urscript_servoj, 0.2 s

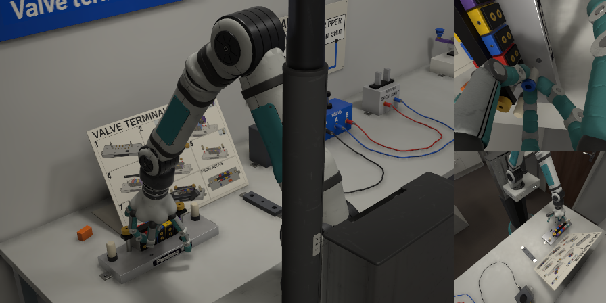R joints -5 22 123 -4 20 -99, 564 37 80, 28 0 -96, -29 95 -9, 12, tips 0 -14 146, 89 -29 145, 8 12 146, -8 11 146, -89 -29 145. Torso joints 726. Base. Camera -527 703 935, 68 -57 -45, -66 -75 -3
servoj([-0.0829, 0.3764, 2.1394, -0.0737, 0.3436, -1.7297])
rq_move(235)
set_thumb([0.000, -0.014, 0.146])
set_index([0.089, -0.029, 0.145])
set_middle([0.008, 0.012, 0.146])
set_ring([-0.008, 0.011, 0.146])
set_little([-0.089, -0.029, 0.145])
set_torso([0.726])
set_base([0.000, 0.000, 0.0000])

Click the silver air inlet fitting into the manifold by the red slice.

servoj([-0.0860, 0.4029, 2.1401, -0.0673, 0.3159, -1.7328])
rq_move(255)
set_thumb([0.000, 0.004, 0.136])
set_middle([-0.001, -0.003, 0.137])
set_ring([0.001, -0.001, 0.137])
set_little([-0.090, -0.029, 0.145])
